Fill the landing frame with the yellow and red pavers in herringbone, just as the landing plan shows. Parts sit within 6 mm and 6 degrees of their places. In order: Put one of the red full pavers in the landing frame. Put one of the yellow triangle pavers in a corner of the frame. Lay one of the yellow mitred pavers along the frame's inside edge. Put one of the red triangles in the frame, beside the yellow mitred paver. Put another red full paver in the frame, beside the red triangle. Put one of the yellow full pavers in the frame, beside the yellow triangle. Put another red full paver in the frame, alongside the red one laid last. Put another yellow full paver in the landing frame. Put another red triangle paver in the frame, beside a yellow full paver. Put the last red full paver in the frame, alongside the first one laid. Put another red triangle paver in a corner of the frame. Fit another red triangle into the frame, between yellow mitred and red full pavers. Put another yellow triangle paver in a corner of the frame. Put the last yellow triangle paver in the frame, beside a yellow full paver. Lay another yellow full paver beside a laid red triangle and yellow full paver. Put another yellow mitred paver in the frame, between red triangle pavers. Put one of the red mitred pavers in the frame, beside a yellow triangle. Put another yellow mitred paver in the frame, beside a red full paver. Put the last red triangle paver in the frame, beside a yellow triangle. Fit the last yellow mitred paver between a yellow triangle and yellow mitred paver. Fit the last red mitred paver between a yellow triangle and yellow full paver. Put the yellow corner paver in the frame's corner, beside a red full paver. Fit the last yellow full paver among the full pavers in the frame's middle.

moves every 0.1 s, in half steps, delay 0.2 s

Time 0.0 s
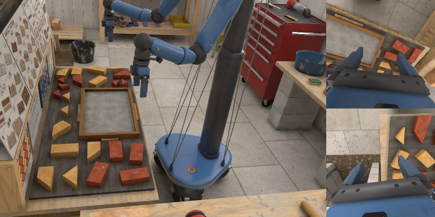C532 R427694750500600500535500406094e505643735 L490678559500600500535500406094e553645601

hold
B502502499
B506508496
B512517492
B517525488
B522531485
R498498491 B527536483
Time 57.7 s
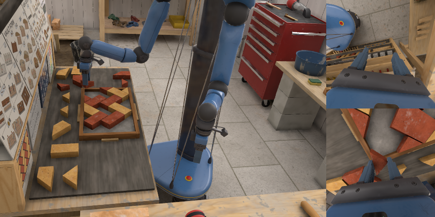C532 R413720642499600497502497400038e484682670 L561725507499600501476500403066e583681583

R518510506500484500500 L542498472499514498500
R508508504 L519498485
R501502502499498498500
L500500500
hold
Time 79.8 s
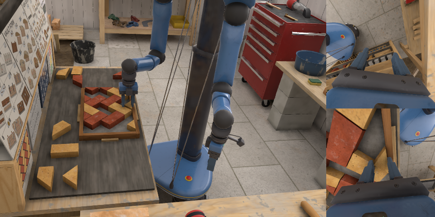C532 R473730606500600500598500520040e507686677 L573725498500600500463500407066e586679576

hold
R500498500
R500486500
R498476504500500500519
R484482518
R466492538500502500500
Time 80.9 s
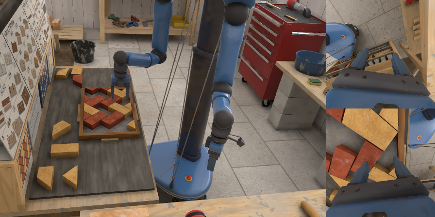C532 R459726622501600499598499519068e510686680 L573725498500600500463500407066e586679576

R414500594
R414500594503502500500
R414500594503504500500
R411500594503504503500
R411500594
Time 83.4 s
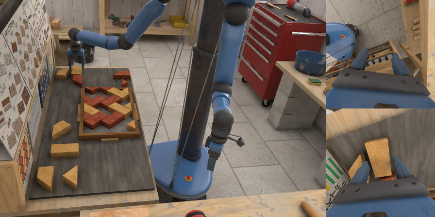C532 R382733705500600500600500510068e461672689 L573725498500600500463500407066e586679576

R500502500500500500500
hold
hold
hold
R500496500
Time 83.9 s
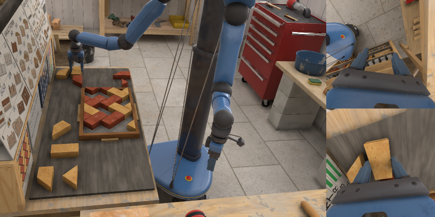C532 R382735705500600500600500510056e461672689 L573725498500600500463500407066e586679576

R500478500
R500456500
R503444495500504500500
R511442488500512500500
R522450472500526500500
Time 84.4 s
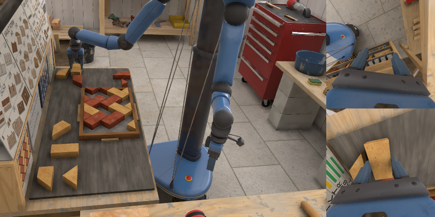C532 R382729705500600500600500509056e461672688 L573725499500600500463500407066e586679576

R533464455500540500500
R548482436500558500500
R560494421500574500500
R568498412499582498500
R573498408499586498500
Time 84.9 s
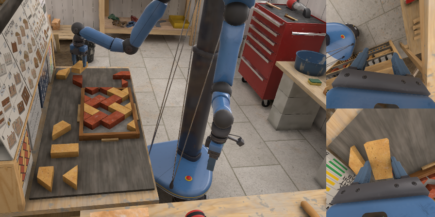C532 R392720693499600500595501470056e468676684 L573725499500600500463500407066e586679576

R571498407499588498500
R571498407500588500500
R570498408500586500500
R570500408499586498500
R570500411497584500500
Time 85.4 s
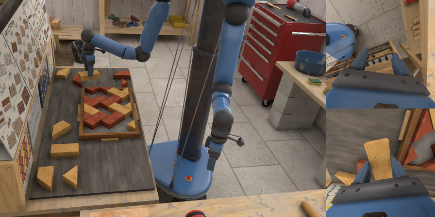C532 R411720667500600501542501409056e486683677 L573725498500600500463500407066e586679576

R570498411498584501500
R563498416499578498500
R556498427499568498500
R542502443500552500500
R528508462500536500500
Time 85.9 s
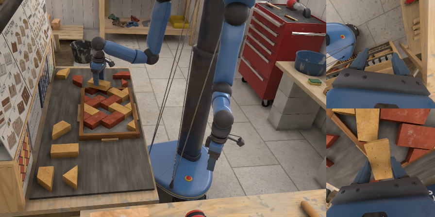C532 R430720643500600500465500406056e499685675 L573725498500600500463500407066e586679576

R515508480497520500500
hold
hold
hold
hold
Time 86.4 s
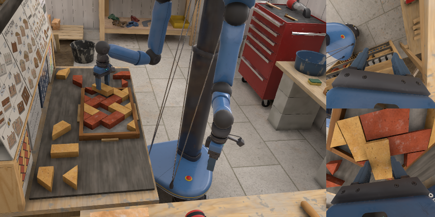C532 R435722636500600500444500417056e502685675 L573725498500600500463500407066e586679576

R502502499
R502506499
R501512502
R501518502
R501520502
R501520502
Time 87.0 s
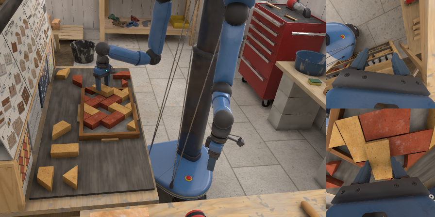C532 R435724636500600500444500417056e502685675 L573725498500600500463500407066e586679576

R501516502
R504514502500500500510
R503508500
hold
hold
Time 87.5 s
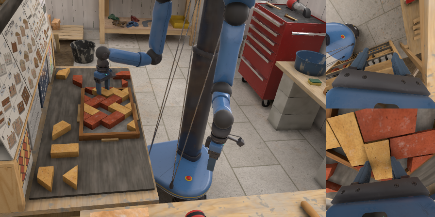C532 R435730636500600500444500417056e504686676 L573725498500600500463500407066e586679576

hold
hold
R500498500
R500486500
R497474503500502500500
R480480516500508500500
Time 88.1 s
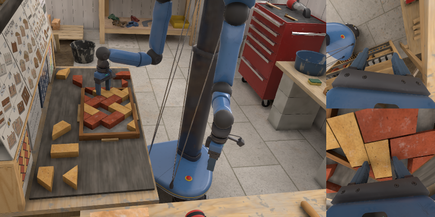C532 R436730636500600500445500417066e504686676 L573725498500600500463500407066e586679576

R461492534500516500500
R436498551500524500500
R415500566500532500500
R405500576502536499500
R400500580503538500500
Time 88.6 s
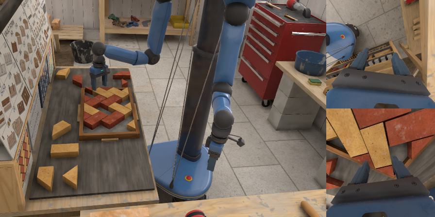C532 R427726643500600499435499424066e498685674 L573725498500600500463500407066e586679576

R399498581501540502500
R397498583501540502500
R397498583501540502500
R399500581501540502500
R399500581501538502500
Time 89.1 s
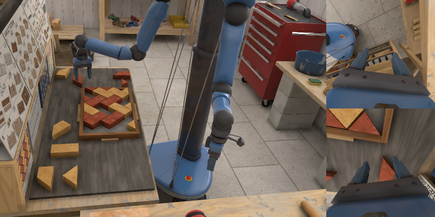C532 R399726665501600500412500453066e477680675 L573725498500600500463500407066e586679576

R399498579501538502500
R408502571501536502500
R421508561501530502500
R442510546501522502500
R463510530500514503500
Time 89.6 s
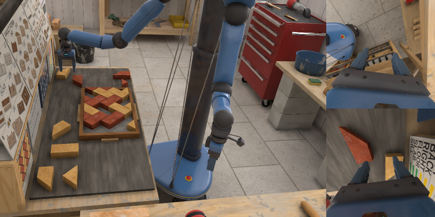C532 R372726687501600500401501488066e451665682 L573725498500600500463500407066e586679576

R482508512500506503500
hold
hold
hold
hold
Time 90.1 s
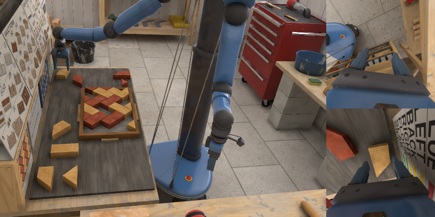C532 R362729694500600500400500499066e441655686 L573725498500600500463500407066e586679576

hold
R499500498
hold
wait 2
R501516502
R501530502
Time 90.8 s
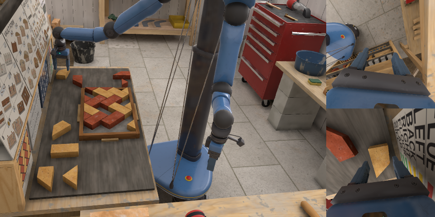C532 R362729694500600500400500499066e441655686 L573725498500600500463500407066e586679576

R500528500
R500520500500500500472
R500510500
hold
hold
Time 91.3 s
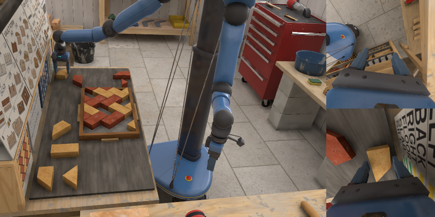C532 R362735694500600500400500499066e439653686 L573725498500600500463500407066e586679576

hold
hold
R500496500
R500478500
R500458500
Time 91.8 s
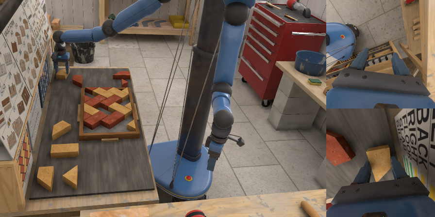C532 R362735694500600500400500499056e439653686 L573725498500600500463500407066e586679576

R505446496500498500500
R514444486500494500500
R526452469500488500500
R541464452502480499500
R560482431502470499500
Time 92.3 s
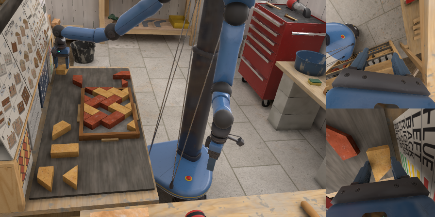C532 R364725693500600500400500497056e443658685 L573725499500600500463500407066e586679576

R575494414499462498500
R585498404499458498500
R588498399500456500500
R589500397500456500500
R589500397499456498500
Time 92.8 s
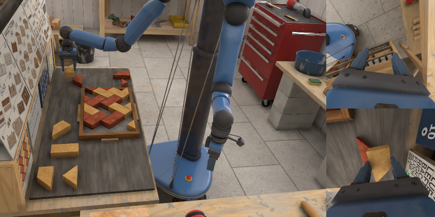C532 R381720672500600500405500467056e460672676 L573725498500600500463500407066e586679576

R589500397499454498500
R588500399499454498500
R581500406500460497500
R570500421500466500500
R551504442500474500500
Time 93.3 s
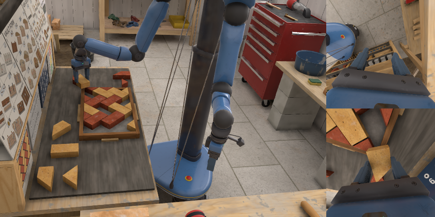C532 R406720644500600500428500431056e480681669 L573725498500600500463500407066e586679576

R531510462499484498500
R513508482499492498500
hold
hold
hold
